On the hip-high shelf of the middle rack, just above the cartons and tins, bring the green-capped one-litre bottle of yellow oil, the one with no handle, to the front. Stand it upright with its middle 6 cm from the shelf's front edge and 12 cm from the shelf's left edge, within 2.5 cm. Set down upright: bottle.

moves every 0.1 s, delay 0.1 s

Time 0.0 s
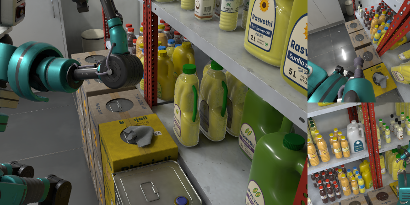C530 R443569524496563578598489514040e477594457

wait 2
Re497499495
Re494497491
Re493497489
Re493497490
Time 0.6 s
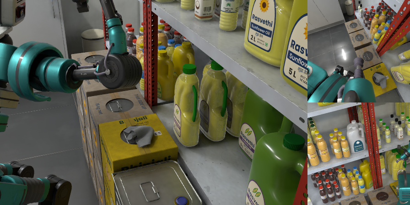C530 R442569524496563578598489514040e475593454

Re492497489
Re489495486
Re487495484
Re485494483
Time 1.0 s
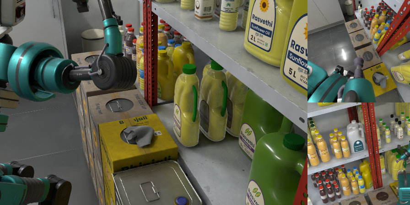C530 R443569524496563578598489514040e471592448

Re482493481
R504507501501504500500e489501486
R511516502501508500500e501512496
R517524503502512500500e507521500
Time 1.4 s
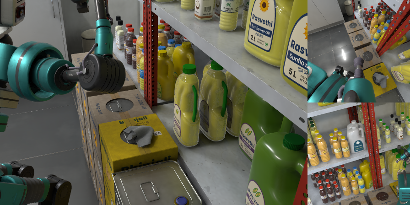C530 R445573524501562578599489508040e467593442

R520529503503516500500
R522531503503518500500
R523533504502518500500
R523533504502518500500
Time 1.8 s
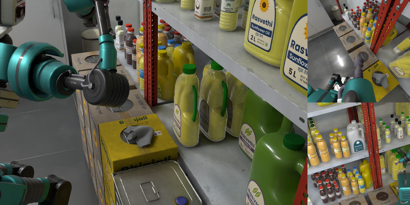C530 R453584526518559579598490485040e466602439

R523532504503518499500
R524531504503518499500
R525531504502518500500
R525531505502518500500
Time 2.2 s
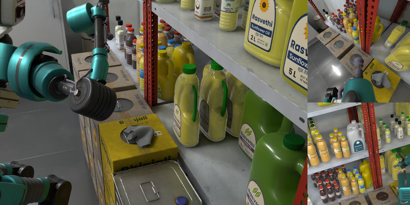C530 R463599528539555574591490459040e459602432

R525530505503518500500e496487500
R526529505503518500500e504488506
R527529506503518500500e513491513
R528529507503518500500e519494518
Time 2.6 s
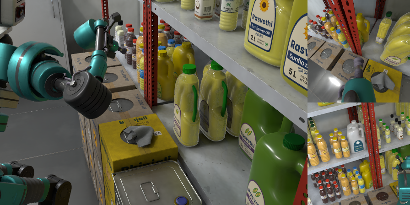C530 R475612530557553563577493436040e460598434

R529527507502518500500
R530525507502519500500
R531524508503519500500
R533521509503518499500
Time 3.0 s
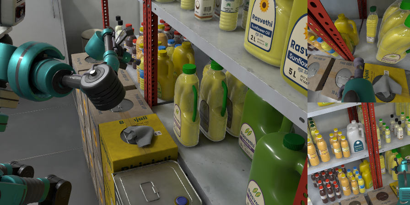C530 R488624534572550548557497418040e471599445

R535517510502518500500
R539513511502515500500
R543510512501510500500
R546507513501506500500
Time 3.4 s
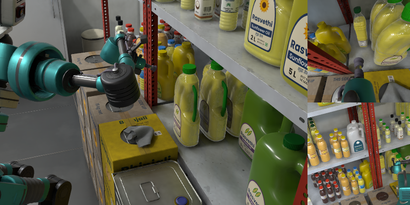C530 R506631539582549531536500407040e478605455

R549507514
R550506514
R550505514
R545503513
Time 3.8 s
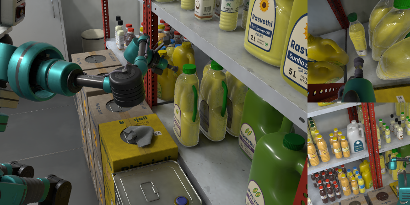C530 R525633545582549529533500406040e482609462

R538502512
R530501509
R522501507
R512500504
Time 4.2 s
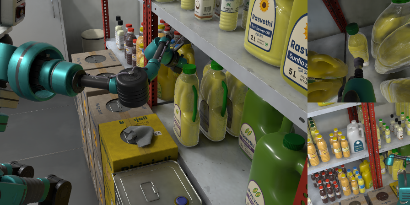C530 R540634550582549529533500406040e484613469

hold
hold
hold
R507499502500500500460
